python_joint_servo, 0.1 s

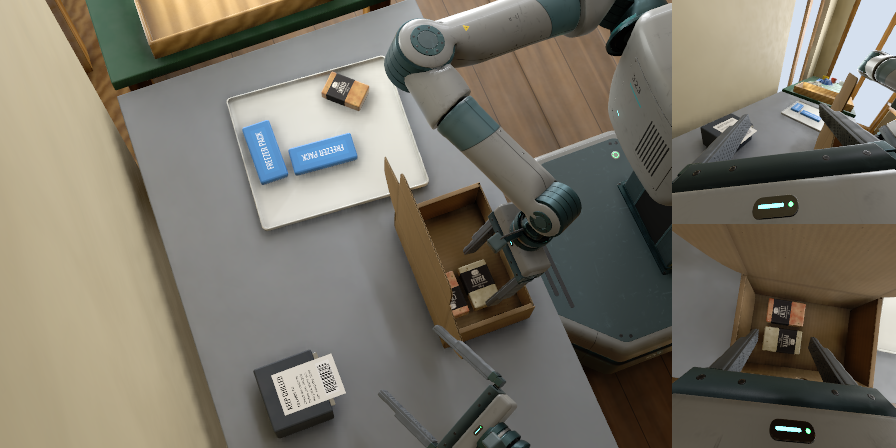R joints 105 -1 -92 114 -98 91 115, 480 123 78, 38 0 -93, 0 -100 0, 94. L joints 52 57 -30 96 -53 55 -27, 676 263 229, 39 -91 -14, -84 -41 36, 128. Torso joints 518. Base. Camera 856 575 1850, -8 -34 -94, -94 34 -4
right.servo_j([1.824, -0.022, -1.609, 1.986, -1.712, 1.595, 2.013])
right.gripper.move(0.094)
left.servo_j([0.907, 0.995, -0.516, 1.679, -0.931, 0.959, -0.468])
left.gripper.move(0.128)
torso.move(0.518)
base.move(0.000, 0.000, 0.000)

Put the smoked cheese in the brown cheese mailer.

right.servo_j([1.884, 0.064, -1.557, 2.027, -1.627, 1.635, 2.022])
right.gripper.move(0.090)
left.servo_j([0.910, 0.994, -0.518, 1.679, -0.933, 0.959, -0.465])
